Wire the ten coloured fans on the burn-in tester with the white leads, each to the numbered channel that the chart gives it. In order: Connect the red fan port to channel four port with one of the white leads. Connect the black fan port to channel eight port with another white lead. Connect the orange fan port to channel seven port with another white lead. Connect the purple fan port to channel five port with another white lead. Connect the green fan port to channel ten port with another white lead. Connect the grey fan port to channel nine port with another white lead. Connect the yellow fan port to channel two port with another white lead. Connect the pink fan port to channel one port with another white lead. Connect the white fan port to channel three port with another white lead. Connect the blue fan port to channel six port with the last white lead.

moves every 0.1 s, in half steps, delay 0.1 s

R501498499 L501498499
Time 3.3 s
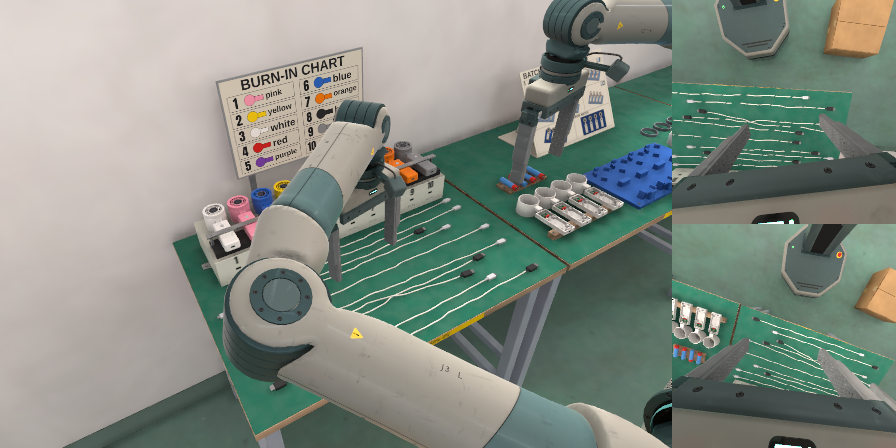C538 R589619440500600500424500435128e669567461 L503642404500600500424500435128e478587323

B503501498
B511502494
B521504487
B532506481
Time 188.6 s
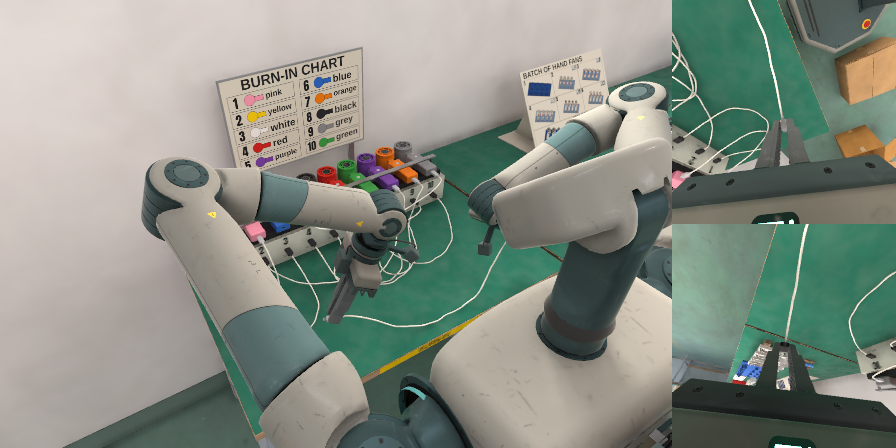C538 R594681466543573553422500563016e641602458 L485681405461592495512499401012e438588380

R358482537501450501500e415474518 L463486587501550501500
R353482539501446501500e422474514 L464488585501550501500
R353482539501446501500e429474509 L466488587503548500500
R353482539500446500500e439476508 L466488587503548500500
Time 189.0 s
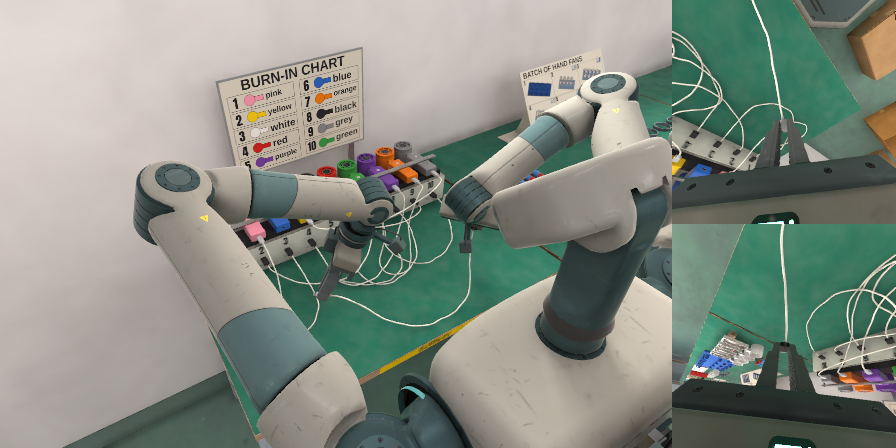C538 R570678473526573563407501537016e624597461 L479679421462592506482499402012e435589378

R352480540499446501500 L464488588503548500500
R352480540500446503500 L464488588501550501500
R352480540500446503500 L463488587501550501500e481508488
R352482540501446501500 L464488585500550500500e481508488
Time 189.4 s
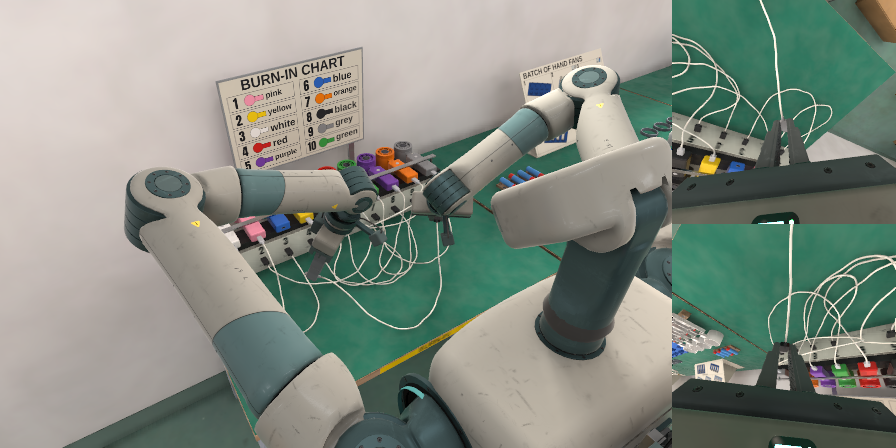C538 R549676478509574567401501513016e617594462 L474678433464592515460499408012e432590377

R352482540501446501500 L464486585501548499500e483510489
R352482540501446501500 L466486587503548500500
R352480540500444503500 L464488588503548500500
R355482540500446503500 L464488588503550500500
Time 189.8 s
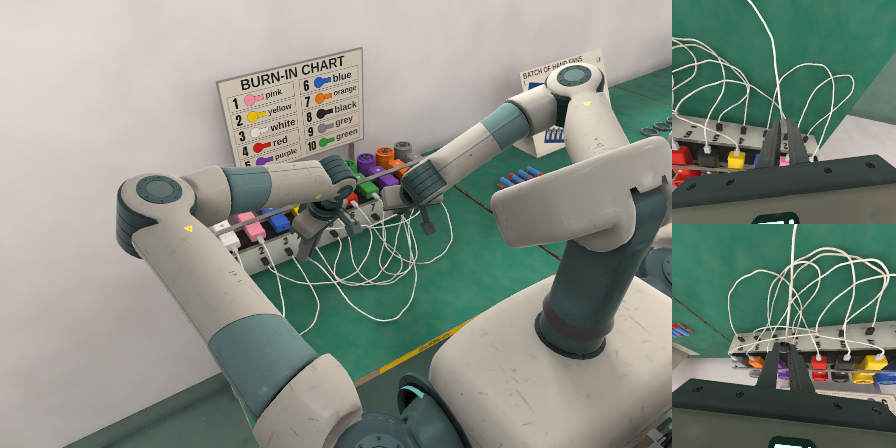C538 R526674485490574567401501484016e609593462 L469676447470592524437500422012e430591375

R365484539501448501500 L464488588503550500500
R377492534501454501500e459508502 L464492588501550501500
R399520530501464501500e458526506 L464506585501542501500
R421556524500476503500e452544509 L469520578501532501500
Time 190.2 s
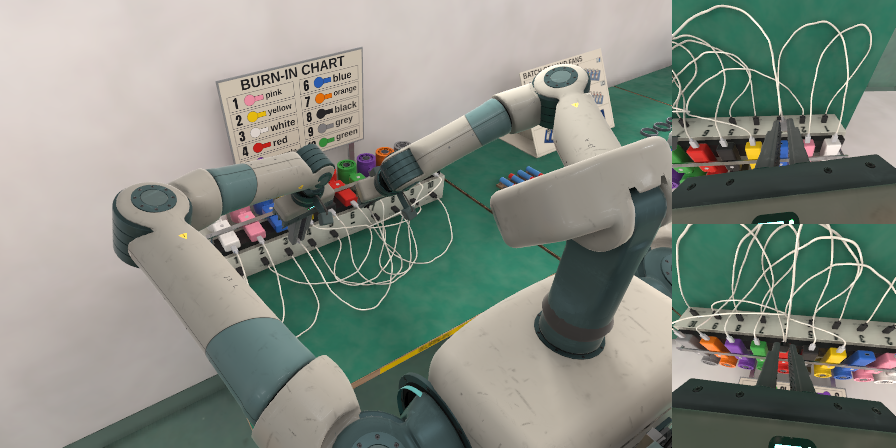C538 R503672491471574561410501456016e602594462 L462675463478592532417499444012e428596374

R449596518500486503500 L477522555
R473620513 L488516533503510500500
R493630510 L493518516
R507622510 L494524511
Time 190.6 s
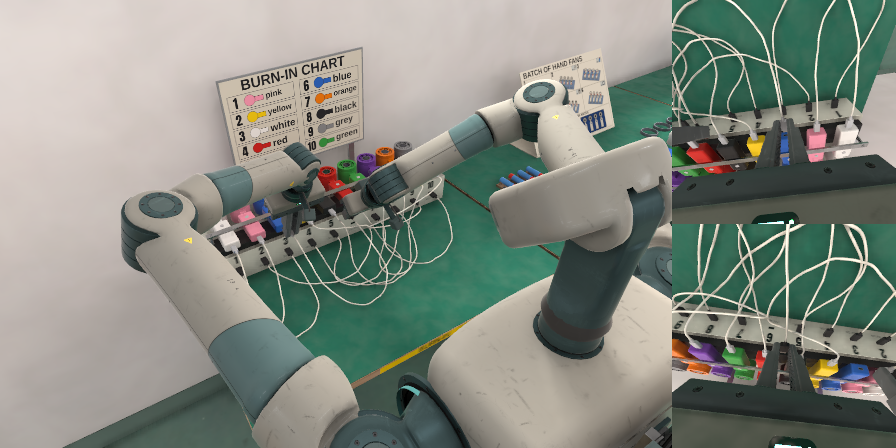C538 R496689494467574559413500451016e596605464 L459679471481592534413500451012e428600376

R526588519 L493526510
R543554528 L492522514
R543524531 L492512517
R531508525 L490504519
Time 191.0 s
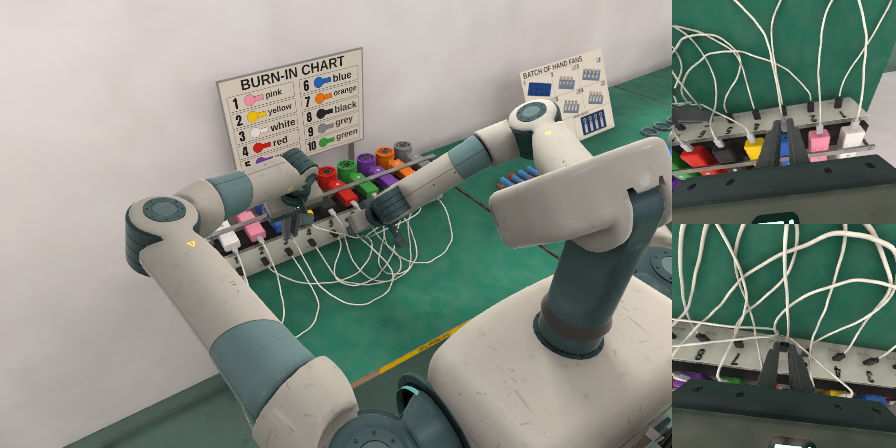C538 R501701498466573559413500451016e599613466 L458682473481592534413500451012e429603377

R514500517 L490500516
R504498510 L492498511
R500498506
hold
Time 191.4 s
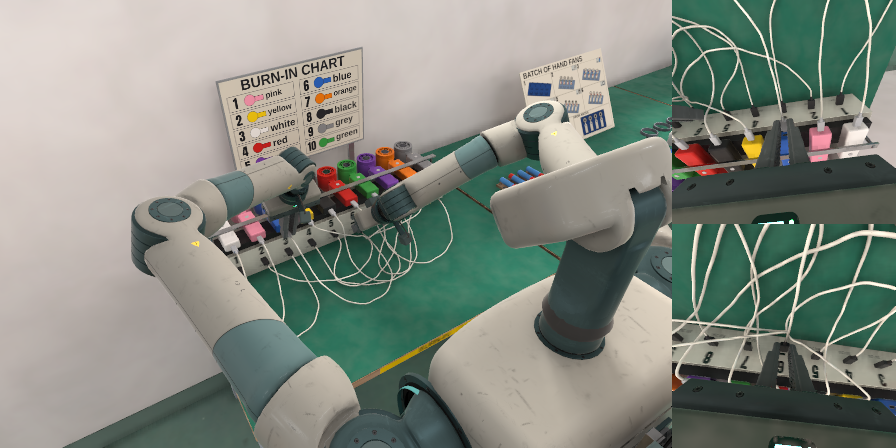C538 R502701500466573559413500451016e601613466 L456683475481592534413500451012e429604378

hold
hold
R497498503 L499498501
R496498507 L496498507
R493498510 L493498510
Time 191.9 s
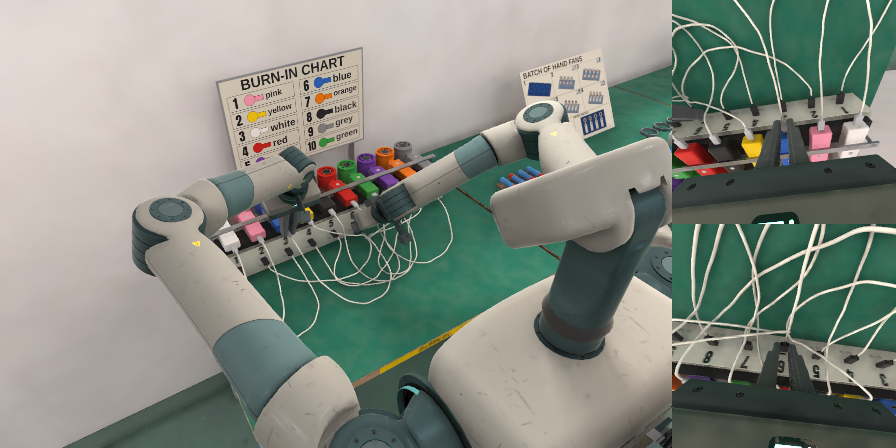C538 R502701501467573559413500451016e601613466 L456683476481592534413500451012e430604379

R493498510 L494498511
R492498514 L493498510
R490498516e484496499 L492498511
R489496520e482496499 L490498516
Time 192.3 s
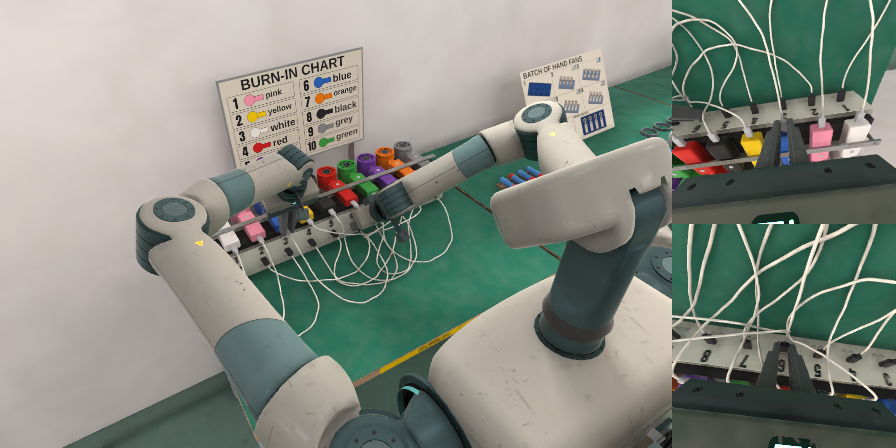C538 R501701503467574559413500451016e600613466 L455683477481592534413500451012e431604380

R488496521 L486498520
R488496521
L489498517
hold
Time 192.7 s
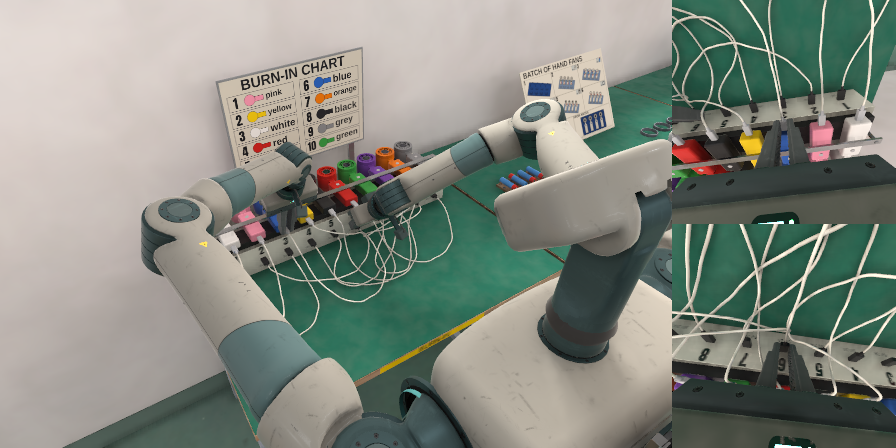C538 R500701504467574558413500451016e598612465 L455683479482593533413500451012e432605381

hold
hold
R499498501 L499498501
R501496496 L501498493
R503496494 L503498491
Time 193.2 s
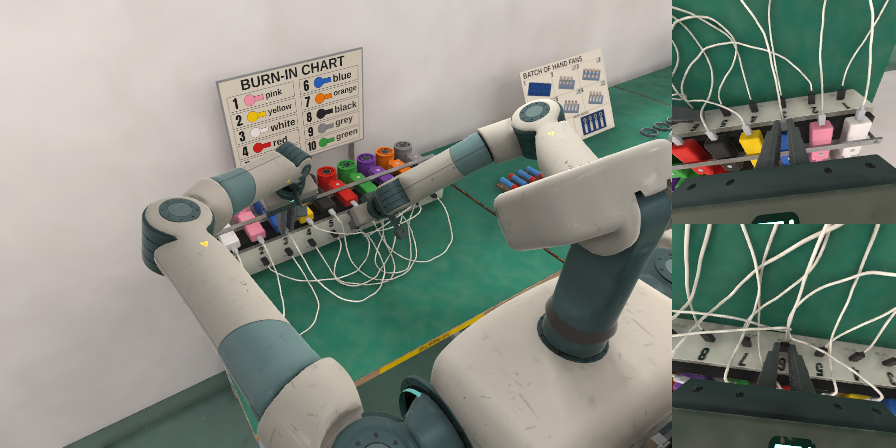C538 R500701504467574558413500451016e598612465 L455683479481593533413500451012e432605381

hold
hold
R501496496
hold
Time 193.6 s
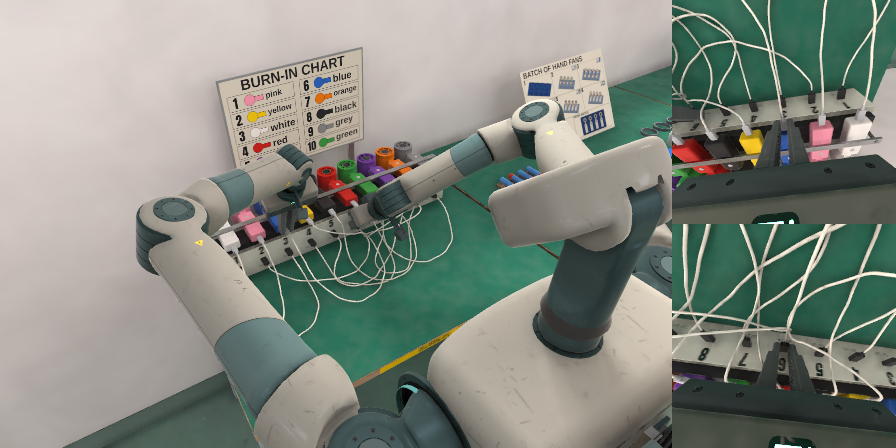C538 R500701504466574559413500451016e599612466 L455683479481592535413500451012e430604380

hold
R500496497500500500513 L501498496499500499513
L500496497
R501488496 L500488497
R501480493 L500480497
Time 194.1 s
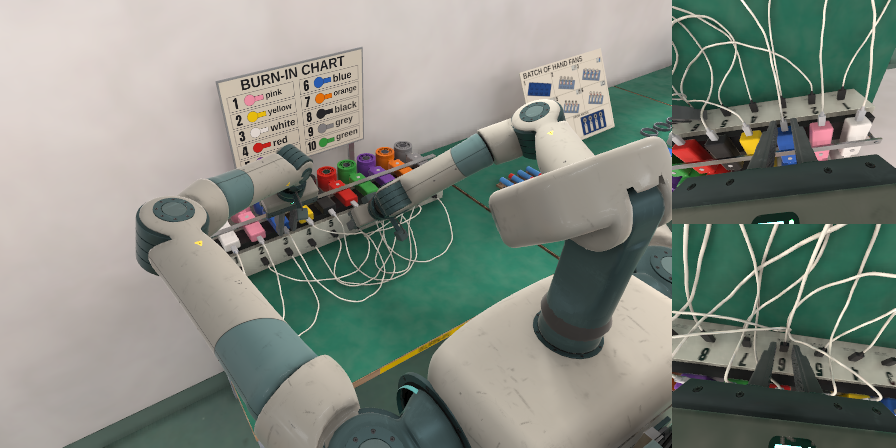C538 R501701504466573559413500451029e599612466 L455682478481592534413500451025e430604380

R493470479 L504464490
R483460463 L508448480501500501504
R474442449 L519432463e496450482
R471420447 L529422444503500503507e490442473
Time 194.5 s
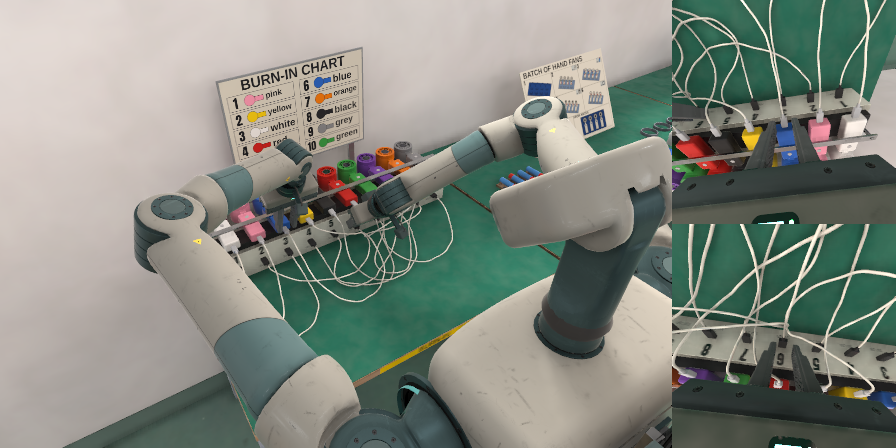C538 R500698502466574559413499451029e599610465 L455678477481592534413500451029e430602379

R484394454 L537414430504500504500
R502378466501500499503 L541410420507500504508
R535376478497500497500 L543410419507500504500
R568386488491500494506 L544412420507500504504
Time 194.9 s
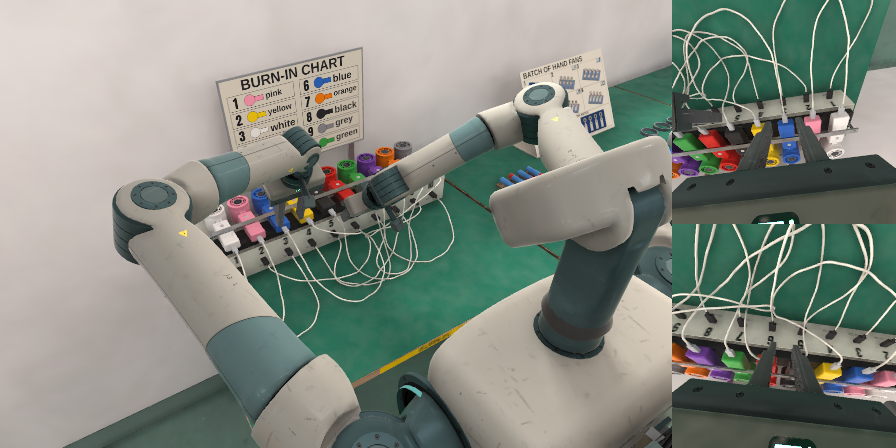C538 R497681494466573559413500451032e600598463 L461664467479590537413500451044e427589371

R598404494487500493500 L540422430507500504500
R615418500484500490504e611440474 L535434442506500503500
R623428503484500490500 L525450454504498501500
R627432504481500490505 L517464466503498503500
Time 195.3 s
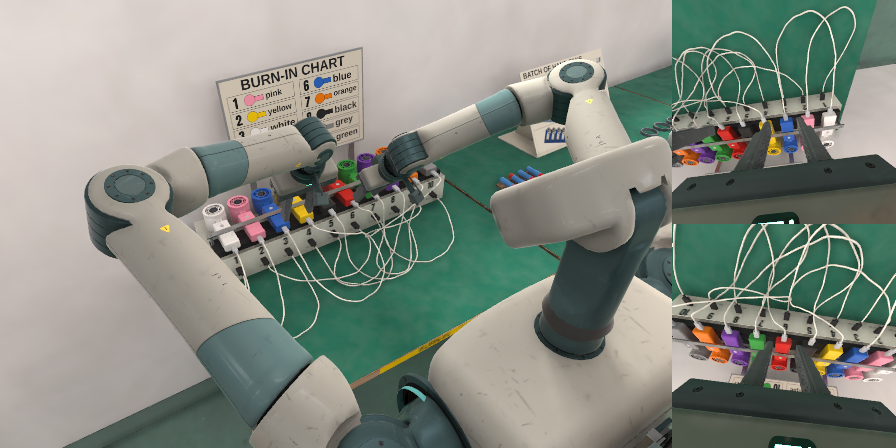C538 R512666494469578555413500451041e616588460 L467652456477588541413500451048e426581366

R626434503481500490500 L511476477
R623436503481500490500 L507488487500500500503
R610442501484500490500
R595450503486500492504
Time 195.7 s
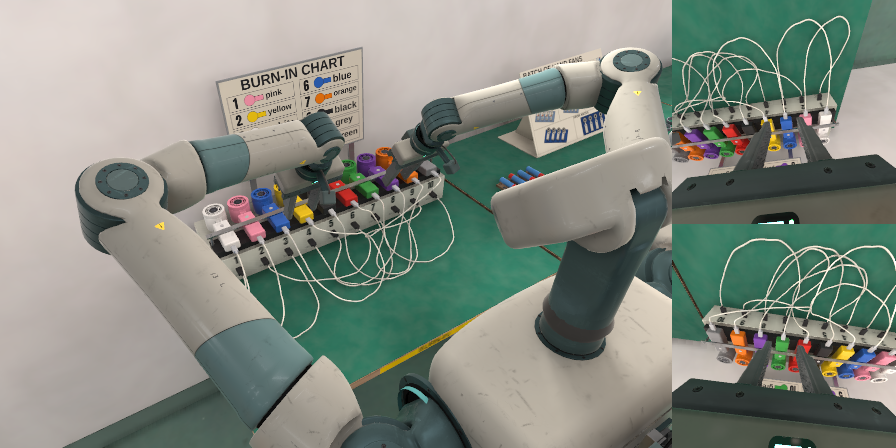C538 R531655495473584547413499451046e635584454 L469649453476588542413500451051e426579364

R572462500490500493500e553492477 L497498497500500500500
R555472501
R533482498496502496500
hold
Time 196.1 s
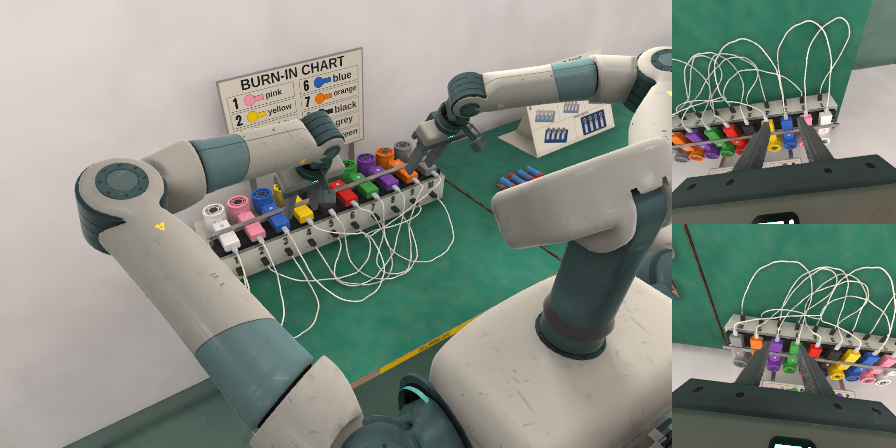C538 R543650495475587542413500450050e643584451 L469649453476588542413500451051e426579364

R506494497 L500498497
hold
hold
hold
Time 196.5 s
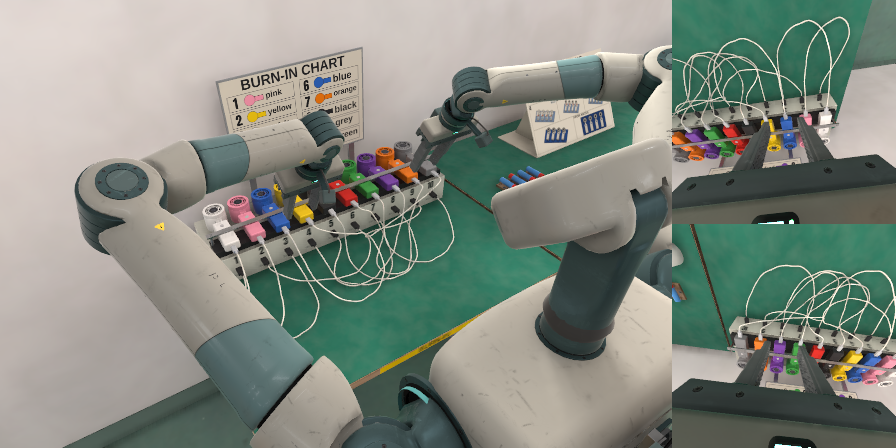C538 R544649495477588542413500451050e643583451 L469649453476588542413500451051e426579364

hold
R500498497
hold
hold
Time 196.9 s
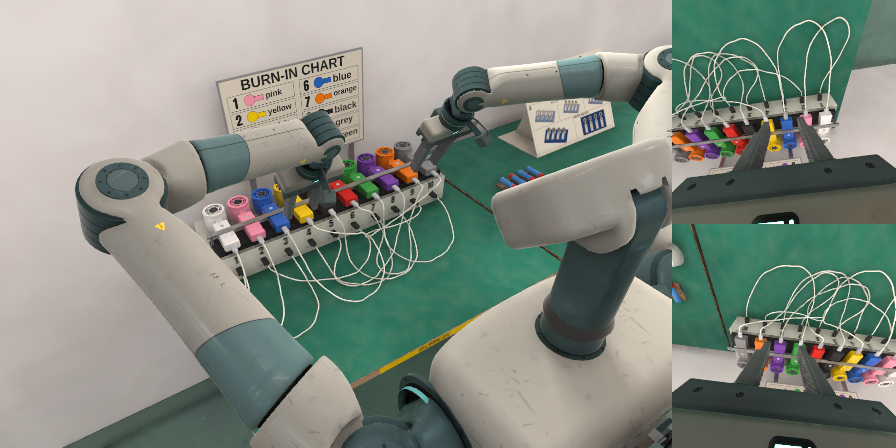C538 R544649495477588542413500451050e643583451 L469649453476588542413500451051e426579364

hold
hold
hold
hold
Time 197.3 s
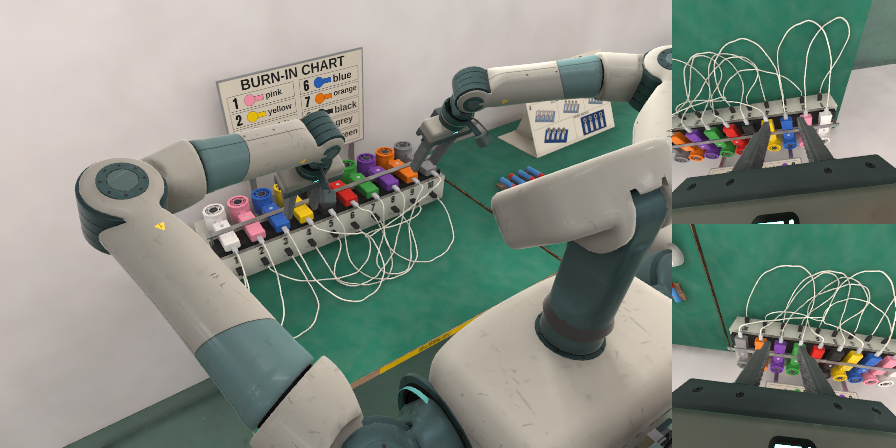C538 R544649496477588542413500451050e643583451 L469649453476588542413500451051e426579364

done
